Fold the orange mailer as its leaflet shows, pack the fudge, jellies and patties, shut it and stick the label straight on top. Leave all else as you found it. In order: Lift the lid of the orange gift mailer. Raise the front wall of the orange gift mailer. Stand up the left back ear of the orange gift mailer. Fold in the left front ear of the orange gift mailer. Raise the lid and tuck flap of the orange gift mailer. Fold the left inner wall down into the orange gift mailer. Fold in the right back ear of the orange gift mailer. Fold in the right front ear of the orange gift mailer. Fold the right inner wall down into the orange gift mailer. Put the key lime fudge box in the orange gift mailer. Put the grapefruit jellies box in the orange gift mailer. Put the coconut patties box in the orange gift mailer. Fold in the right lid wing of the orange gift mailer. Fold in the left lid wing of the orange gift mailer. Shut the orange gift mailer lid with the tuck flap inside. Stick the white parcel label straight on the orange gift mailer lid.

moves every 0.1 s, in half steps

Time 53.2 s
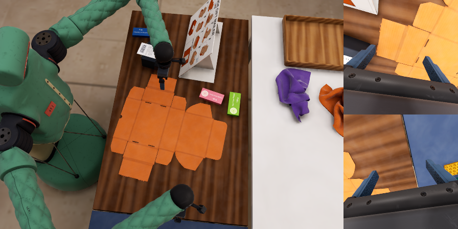C566 R514840297500600500484500401110e403801239 L496843452500600500484500401110e454804570

R499496501 L499498501
R499494501 L499496501
R499488501e511496506 L499490501e506496494
R499480501e511486506 L497480500e506486494
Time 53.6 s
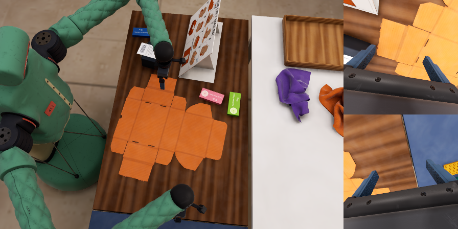C566 R514839297500600500484500401110e403800239 L496842452500600500484500401110e454803570

R497472500e511476506 L497470500e506478494
R497464500e511470506 L499464501e506472494
R499456501e511466506 L499456501e506466494
R499450501e513464507 L499450501e507462493
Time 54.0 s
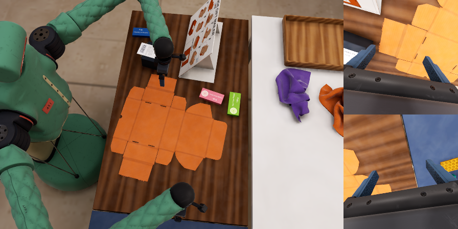C566 R514831297500600500484500401110e403793239 L496834452500600500484500401110e454796570

R499448501e513462507 L499450501e507462493
R499450501e513462507 L497452500e507462493
R499458501e511464506 L497458500e506464494
R496460501e511466506 L499460501e506466494
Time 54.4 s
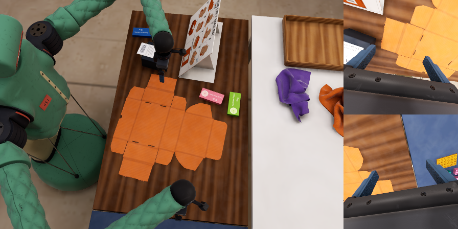C566 R514822297500600500484500401110e403784239 L496825452500600500484500401110e454787570

R497460500e511466506 L499460501e506468494
R499458501e513466507 L499460501e506466494
R499466501e513472507 L497466500e507472493
R499468501e513474507 L499468501e507474493
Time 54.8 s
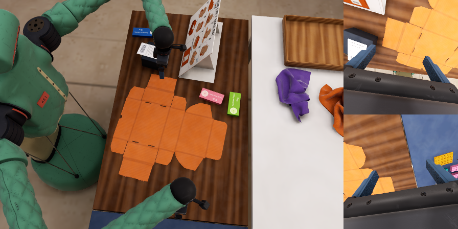C566 R514814297500600500484500401110e403776239 L496817452500600500484500401110e454780570

R499466501e511474506 L499468501e507474493
R499462501e513470507 L499464501e507470496
R496460501e511466506 L497460500e507466493
R496458501e511464506 L497456500e507466493
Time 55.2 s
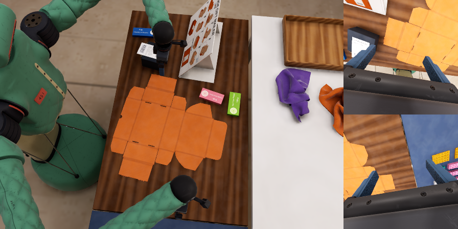C566 R514807297500600500484500401110e403769239 L496810452500600500484500401110e454772570

R499458501e513466507 L496458501e507468493
R499460501e516468507 L499462501e506468494
R499460501e513466507 L499460501e507466493
R499460501e513466507 L499460501e507466493
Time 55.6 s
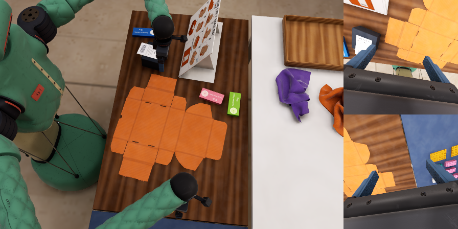C566 R514798297500600500484500401110e403761239 L496801452500600500484500401110e454764570

R499460501e513468507 L499462501e507468493
R497462500e513470507 L499464501e507470496
R497458500e513466507 L497458500e507466496
R497460503e513464507 L497458500e507464493
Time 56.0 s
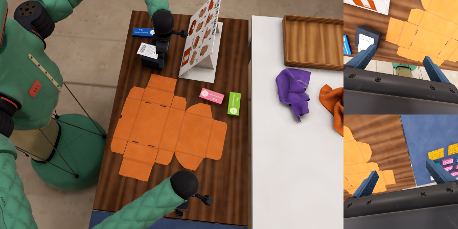C566 R514790297500600500484500401110e403753239 L496793452500600500484500401110e454756570

R497460503e514466506 L497462500e507468493
R499460501e514466506 L497462503e507468493
R499454501e513460507 L499454501e507462493
R497458503e513464507 L499458501e507464493
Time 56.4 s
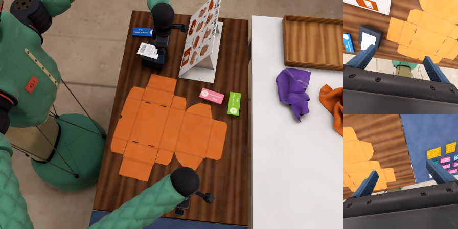C566 R514782297500600500484500401110e403744239 L496785452500600500484500401110e454748570

R496458501e513468507 L496460501e507468493
R497460500e516470507 L496460501e507470493
R499456501e516464507 L499456501e507464493
R499456501e516460507 L499456501e507460493
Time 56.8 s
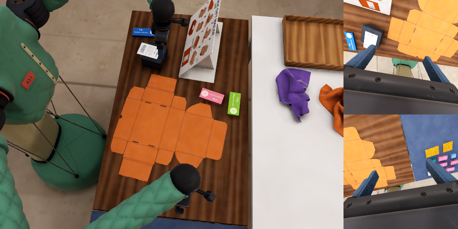C566 R514774297500600500484500401110e402737239 L496777452500600500484500401110e454740571

R499456501e513458507 L499458501e507460493
R496464501e513464507 L497464500e507466493
R496472501e513472507 L497472500e507472496
R499480501e516484507 L499480501
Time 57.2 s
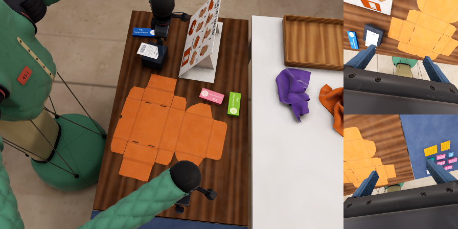C566 R514767297500600500484500401110e402728239 L496770452500600500484500401110e454731571

R499488501
hold
hold
hold
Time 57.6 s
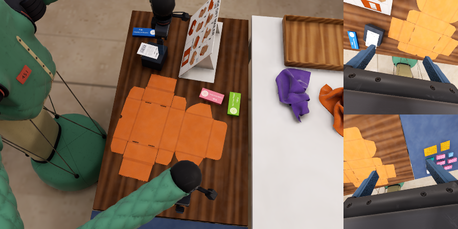C566 R514767297500600500484500401110e402727239 L496770452500600500484500401110e454730571

L496496501
hold
B496495501
R499496501 B487486504
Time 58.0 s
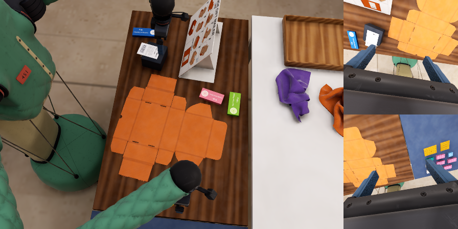C566 R514767297499600500484500401110e402727238 L495770452499600500484499401110e453730570

B477475508
B469466510
B463460511
B462458511
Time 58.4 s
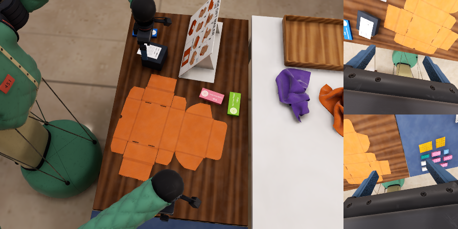C566 R500766289500600500487500401110e391727229 L477769444500600500487500401110e435730562

B464460511
B470467509
B479477506
B490489503
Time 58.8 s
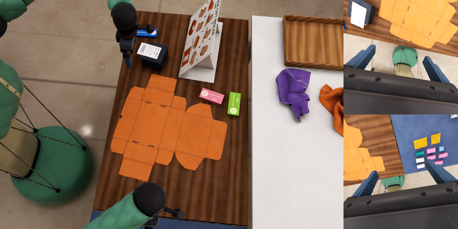C566 R491767282500600500490500401110e384727220 L464769436500600500490500401110e416730553

hold
hold
hold
hold
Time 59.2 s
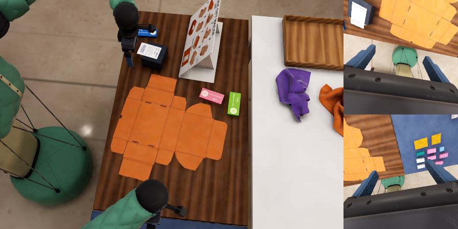C566 R492767284500600500490500401110e383727219 L465770438499600500490500401110e415730553

hold
hold
hold
hold
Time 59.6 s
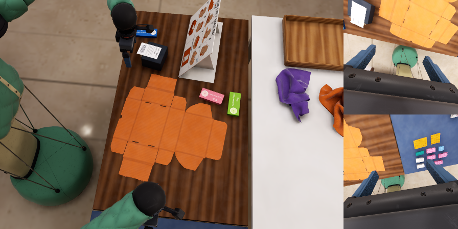C566 R491767283500600500490500401110e382727219 L464770436500600500490500401110e415730552

hold
hold
R548506506494484475494 L550500479490518476495
R600516510486466449489 L603500456482534453490
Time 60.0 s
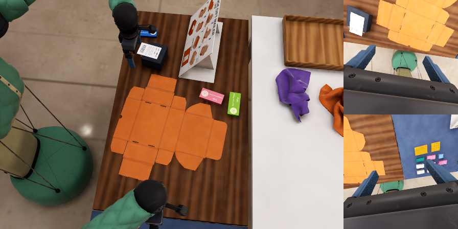C566 R498768284512599498497498400106e383728219 L471770434510599495481497402110e416731552

R622514514480458441500e535516521 L625496449482542445500e518520484
R619504517478456441495e530512518 L626486451485544442491
R607488523475454443500 L615476456490544439500
R596480529470454445495 L605466461496544436495
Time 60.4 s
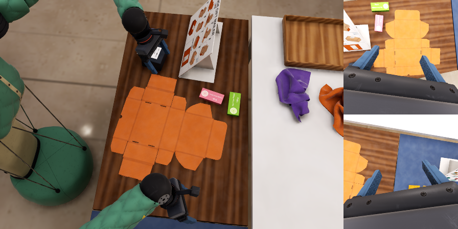C566 R523769288552585493525477406089e388730222 L498768424545586478451503413090e418734550

R586470536469454446500 L593458463502542436500
R578466538468454448496 L586454465504542436496e513516487
R569460544465454450500 L578450468510540436500e511510489
R559458551462456450495e528514520 L568448469513538436495
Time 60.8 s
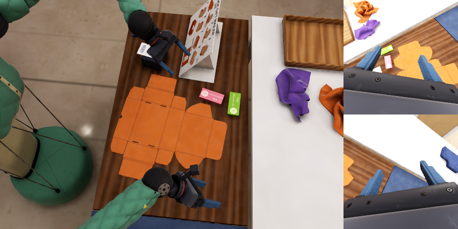C566 R539762297580559498539444427080e391733224 L516758417570561464435535432081e419736549

R548458560461456452500e527516518 L559448469516536436500
R538456564461456452495e524514518 L551444472520534438496
R528460568458456452500 L540448472524534436500
R518460572455458452496 L533450470526532435496
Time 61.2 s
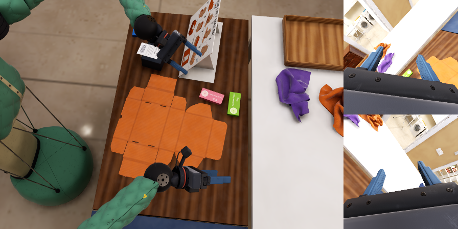C566 R548754310595530513532414461071e394735226 L527748411581533452445572457073e421739548

R508460576455460455500 L523448472527530436500
R497472579453460456496 L513458473528528438496e514512486
R487474583452460455500 L507462473531526438500
R480480585453462453495 L501464470533524436496
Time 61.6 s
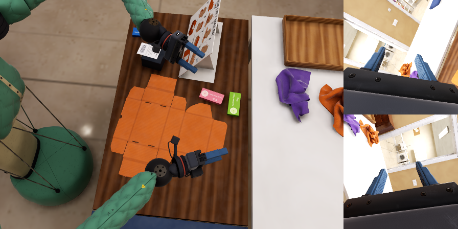C566 R547748327594507534507400500062e396741228 L530739405580509440478596485065e422741547

R474488585455464455500 L494472472533522439500
R467496586452464455496 L489478472534522438496
R460502585452464455500 L485486473534522438500
R453510583451464453495 L482492473534520438496
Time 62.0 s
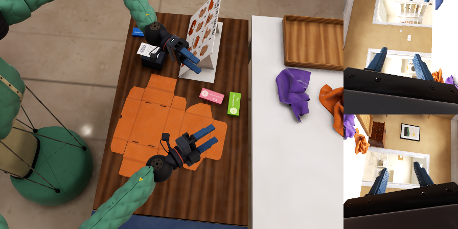C566 R540748345581493558470410532053e399752230 L528736399569491428523597511057e423747546

R447520580451464453500 L477500472537518438500
R445526578452466455496 L473506473535518439496
R440536573452466455500 L472514474537518441500
R438546571452464455496 L470524476538518439496
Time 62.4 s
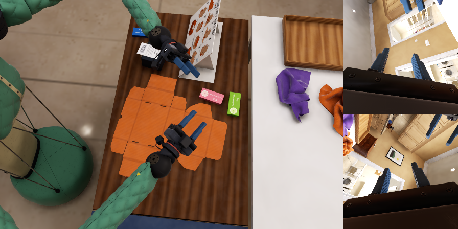C566 R528756362562494579434442547045e400766234 L523739393553486416565570530049e423757544

R439554561453466456500 L470528479537518441500
R438560556453466456495 L472538480535518442496
R436570552451464453500 L470546482538518439500
R438576545452464455496 L470554484537518441496
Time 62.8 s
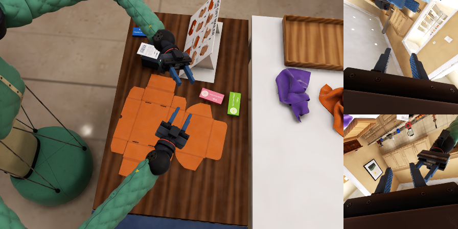C566 R515770373540507591410484541036e400778238 L517748389536492407591526533041e423771541

R436584538451462456500 L470562487540520441500
R441590528452462457495 L473570490541520442496
R442594518452462457500 L476574496541522442500
R446600511451462459495e513498516 L480582500540522444496
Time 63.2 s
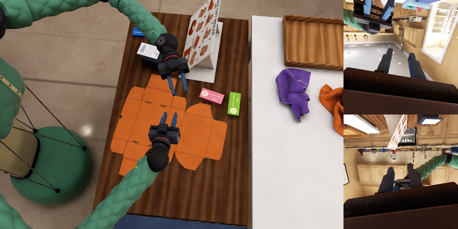C566 R503791379520531593404525512026e400782240 L512765388521509403595477519033e422781538

R452600500449462460500e516486513 L483588506541524445500
R456600490449462463496e518484513 L483590511543524446495
R459604482448462465500e518488513 L487598518544526448500
R463602472446460466495e521480513 L491600525545528449496
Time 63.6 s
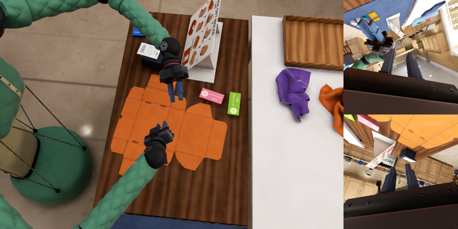C566 R494813376508560580417549472017e402778240 L510786391512533406579440489024e421783537

R469600460446460469500e523478514 L494602534545530452500
R475598452445460470494e523476514 L497604542547530453496
R478590443443460474500e527470516 L501604550550532456500
R480586435441460477497 L503606557551534458495
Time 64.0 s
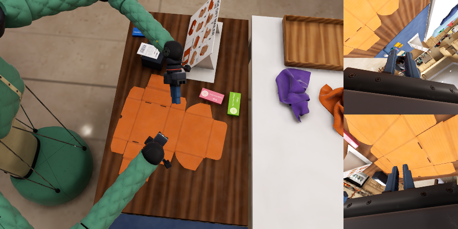C566 R489834365504586551442544431006e405772241 L510809400507560421549429450015e421780538

R485580422439460479500 L505606568552536462500
R486572415438460483494 L507604578554536466495e514478492
R486558409436462490500 L508598585555536470500
R489550412439468493500 L508594593557538472500
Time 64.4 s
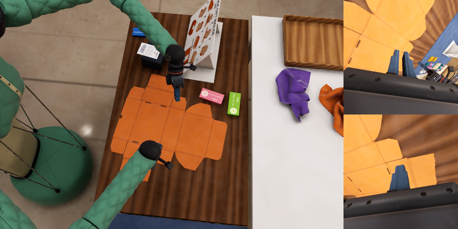C566 R487850347506599510471511405000e409764243 L512831418506585448514448416009e422776539

R492554441459480496500 L510590603559540478500
R496562479 L507582609562540483491
R497566497497500500500 L504570612562538489500
R499564499 L504566612561536493500
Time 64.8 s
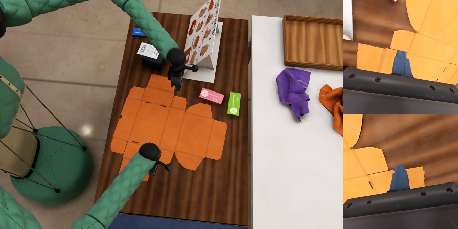C566 R487863343507600498476500403000e412766246 L513849442507599487482489402000e423771540

R496540499 L501562569537522497500
L497564523514508500500
L496566501
L497560497e514528472
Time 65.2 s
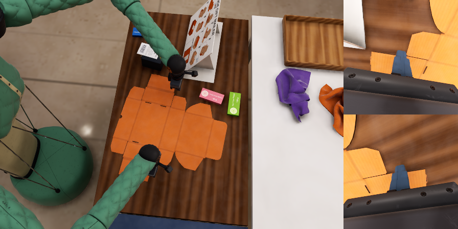C566 R486867343507600498476500403000e412769247 L513864448506600498476500403000e424774537

L499538499
L497510497
R499496499 L497496497
hold
hold
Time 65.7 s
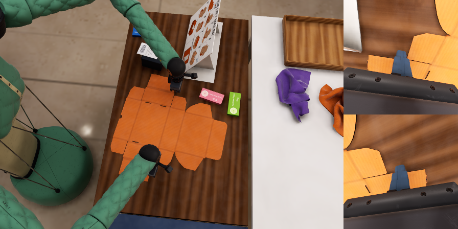C566 R486867342507600498476500403000e412769247 L513867448507600498476500403000e425775536

hold
L497496497
R497496497 L496494496
hold
hold
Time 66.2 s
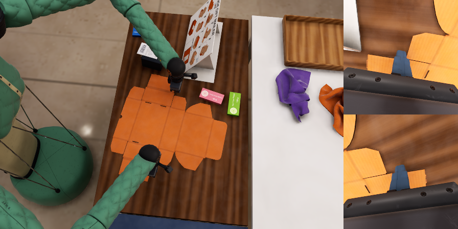C566 R486867342507600498476500403000e411769247 L513867448507600498476500403000e425775536

R497496500
hold
R499500499 L499500499
R499512496 L500510497
R499520496 L499518496
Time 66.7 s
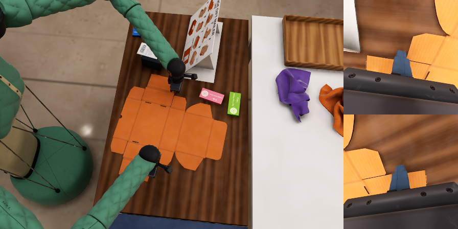C566 R486868342507600498476500403000e411770247 L513869447506600498476500403000e425776536

R500518497 L497516497
R499514499 L499512499
R499510499e508508514 L500510500
R497508500e508504511 L497508500
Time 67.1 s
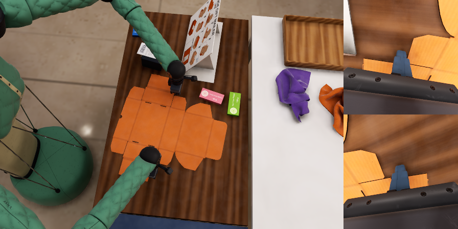C566 R487872342507600498476500403000e412771248 L514872447506600498476500403000e425777535

L497502500
hold
hold
R497498497 L497498500
R496496499 L496494499
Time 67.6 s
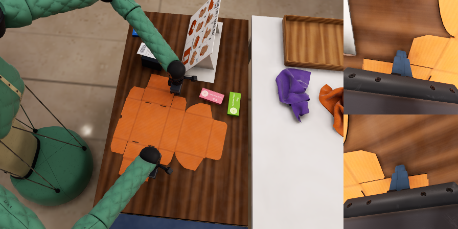C566 R487872342507600498476500403000e412771248 L514872447507600498476500403000e425778535

R484494499 L483494491
R472494500 L468494484
R467496490500496500500 L456494479501496499500
R469498477500494500500 L449494474500494500500
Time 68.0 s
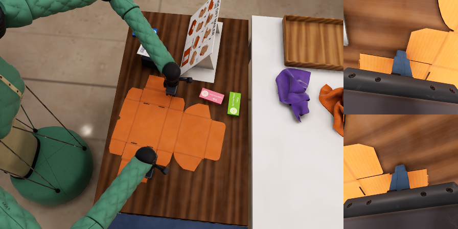C566 R482871341507600498478500402000e410770246 L507871444507600499478500403000e424778536

R466498466500494500500 L439496470500494500500
R462498462500492500500 L435498469500492500500
R458498460500492500500 L429498466500492500500
R458496460500492500500 L427498466500492500500
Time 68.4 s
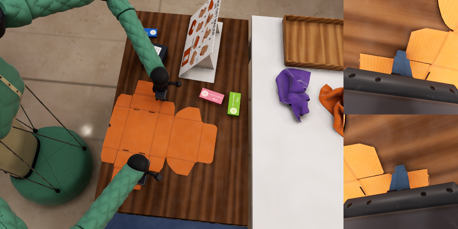C566 R474871333507600499483500401000e403769238 L493871437507600499483500401000e422779538

R458498460500492500500 L424498466500492500500
R460498463500492500500 L431496467499492501500
R463498466500492500500 L438498472499492501500
R469498472500494500500 L446498474500494500500
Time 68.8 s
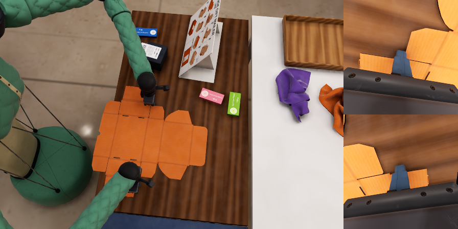C566 R466871325507600499489500401000e395767231 L479871431507600499489500401000e420781539

R477498483 L462498482500496500500
R490492490501498501500 L479492490
R510460496503502503500 L492462500499494501500
R528430497507510504500 L496430501499486501500
